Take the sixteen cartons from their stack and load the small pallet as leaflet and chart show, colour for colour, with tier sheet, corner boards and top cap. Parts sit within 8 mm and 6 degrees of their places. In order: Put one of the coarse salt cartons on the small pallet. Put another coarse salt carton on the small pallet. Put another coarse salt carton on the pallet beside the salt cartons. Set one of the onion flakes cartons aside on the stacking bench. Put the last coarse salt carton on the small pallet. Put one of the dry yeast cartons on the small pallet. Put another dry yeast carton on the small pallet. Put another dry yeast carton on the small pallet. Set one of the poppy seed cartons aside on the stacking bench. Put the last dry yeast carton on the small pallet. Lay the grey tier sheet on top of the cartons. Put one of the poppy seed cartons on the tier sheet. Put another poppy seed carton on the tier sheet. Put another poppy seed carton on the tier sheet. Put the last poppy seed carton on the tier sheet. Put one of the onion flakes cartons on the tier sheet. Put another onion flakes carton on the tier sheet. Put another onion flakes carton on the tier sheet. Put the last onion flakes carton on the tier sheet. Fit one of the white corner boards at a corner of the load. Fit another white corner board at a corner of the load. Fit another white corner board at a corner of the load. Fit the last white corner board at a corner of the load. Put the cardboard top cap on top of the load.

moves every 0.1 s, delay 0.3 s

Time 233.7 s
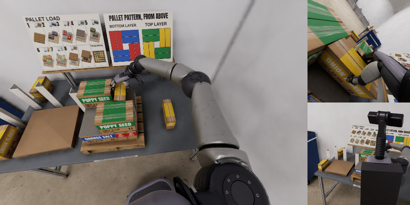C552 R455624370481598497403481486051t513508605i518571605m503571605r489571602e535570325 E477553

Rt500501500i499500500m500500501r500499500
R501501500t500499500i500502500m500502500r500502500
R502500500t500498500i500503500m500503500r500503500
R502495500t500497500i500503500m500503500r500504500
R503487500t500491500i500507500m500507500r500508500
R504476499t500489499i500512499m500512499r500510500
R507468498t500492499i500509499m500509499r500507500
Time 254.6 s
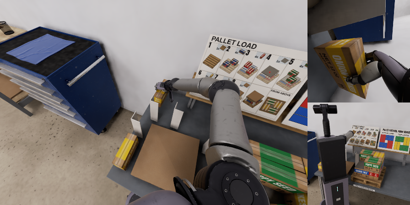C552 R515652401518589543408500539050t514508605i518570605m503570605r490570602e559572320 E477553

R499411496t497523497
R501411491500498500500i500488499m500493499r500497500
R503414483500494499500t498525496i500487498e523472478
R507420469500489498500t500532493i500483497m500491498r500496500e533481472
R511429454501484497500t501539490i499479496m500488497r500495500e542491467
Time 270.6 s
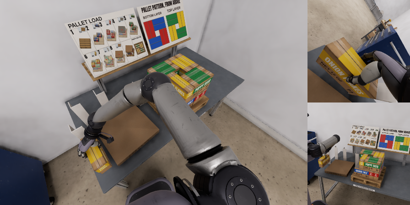C552 R432648299501600501424502435050t514507605i517570605m504570605r489570602e507560318 E477553

R569460537502500497500t499525496i500487499m500492499e572474503
R568460539502500497500t501535492i500481497m500489498r501495500e571477497
R567460541502501497500t502540489i499478496m500487497r501494500
R565460542502501497500i499477496
R564460544502501497500i499478496
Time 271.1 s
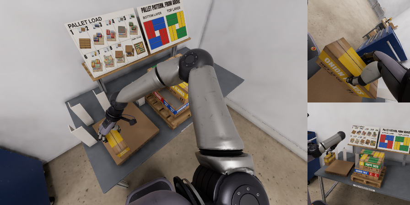C552 R458633313505600504423506436051t513507604i518570605m503570605r489571602e533547321 E477553

R563460546502501496500t501537490i500479496
R562460549502501496500t501534492i500481497m501489498r500495499
R560460550502501496500t500529494i500484498m501491498r500496499
R558460552502501496500t500525496i500486499m501492499
R557460554502501496500t499522497i500488499m501493499
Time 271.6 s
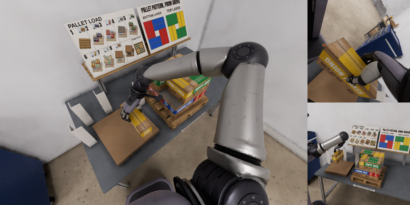C552 R484618331508599507423511438050t513508605i517570605m503570605r490570602e557542315 E477553

R556459555502501496500t499520497i500489499r500497500
R555460556502501497500t499523497i500488499
R551461555503501497500t500530494i500484498m500491498r500496500
R547464553503501497500t502537491i499479497m500488498r501494500
R538470544502501497500t503540489i499477496m500487498
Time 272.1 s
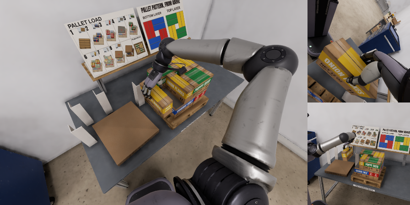C552 R506602353512599509422515439051t513507605i518570606m504571605r489571602e565541311 E477553

R528476533t503542488i499476495m500485497
R517485519t503541488m500486497
R508491509t502539489i500478496m500487497
R503495503501500499500t502535492i500481497m501488498
Rt501530494i500483498m501490498r500496500
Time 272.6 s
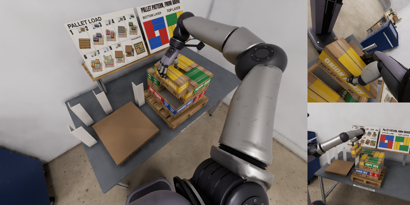C552 R521591370514598511422518440050t513507605i517570605m503570605r490570602e559542313 E477553

Rt501526495i500486498m500491498
Rt500522497i500488499m500492499r500497500
R499505499500500499500t500520498i500489499m500493499
R498517499500500498500t500522497i500487499m500492499
R497532500499499498500t501529495i499485498m500490498
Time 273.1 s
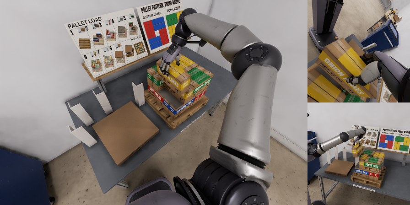C552 R522591371515598512422519440051t513507605i518570606m503570605r490571602e559542314 E477553

R497545500499499498500t502538490i499479496m500487497r500495499
R498554500t503542488i499477495m501486497r500494499e501522509
R499558499t503542487i500476495
R500554501t502541488i500477495
R501545504t502538490i500479496m500487497
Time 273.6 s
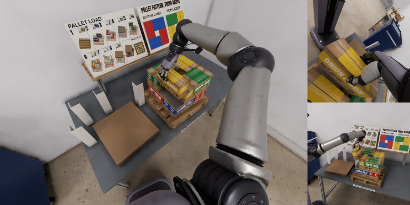C552 R521604371517598510423520439050t513507605i517570605m503570605r489570602e558547316 E477553

R502534506t501533492i500482497m500489498r500495500
R502523507t500527495i500485498m500491498r500496500
R501513505t500523497i500488499m500492499r500497500
Rt500520498i500489499m500493499
Rt499518498i499490499r501498500
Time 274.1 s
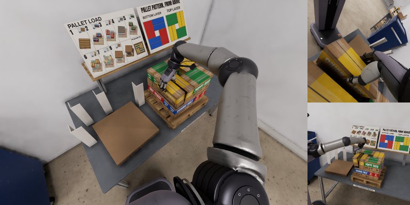C552 R522623373517598510423520439050t513507605i518570605m503570605r489570602e556555319 E477553

Rt500524496i499487498m500492498r501497500
Rt501535492i499481497m500489498r500496500
Rt502542488i500477496m500486497r500494499
R499500500t501533493i500482497m500490498r500496500
Rt500511500i500494500m500497500r500499500
R498500500t500498500i499501500m500501500r500501500
Rt500497500i499502500m500502500r500502500
R497500501t500497500i500503500m500503500r500504500
R497496500t499497500i500504500m500504500r500505500
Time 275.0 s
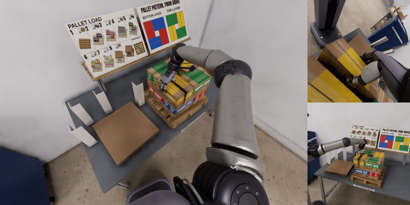C552 R522624375517598511423520439053t513505605i518570605m503571605r490571602e555556321 E477553

R497490498t499491500i500511500m500511500r500511500
R497480497t499491499m500509500r500509500
R497472496t500493499
R496468496t500496499
R496470496t500499500
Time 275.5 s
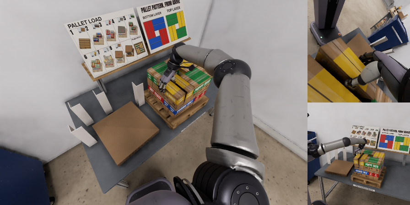C552 R521622375517598511423520439073t512496605i517581606m503581605r490581602e555555320 E477553

R497479497t500503500
hold
Rt500503500
hold
hold
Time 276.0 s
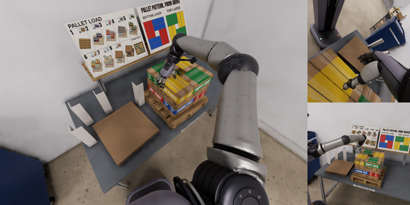C552 R520612374517598511423520440075t513495604i517583605m503582605r490583602e555551319 E477553

hold
hold
R499498498
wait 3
B500500501
B502497508
B505491520
B508484534
R500501501 B512479547
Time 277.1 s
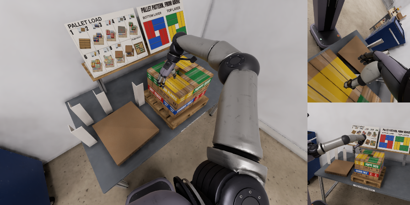C552 R520612374517598511423520440074t513496604i517583605m503582605r490583602e555551319 E477553

B515475559
B517471567
B518469572
B519469573
B518470572
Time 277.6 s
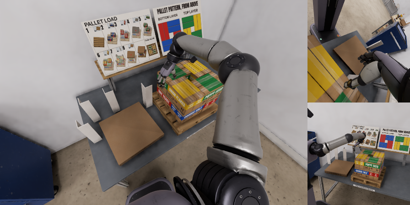C552 R520612374517598511423520440074t513496604i517583605m503582605r490583602e554551322 E477553

B517471568
B515474561
B513478551
B510483539
B506489525
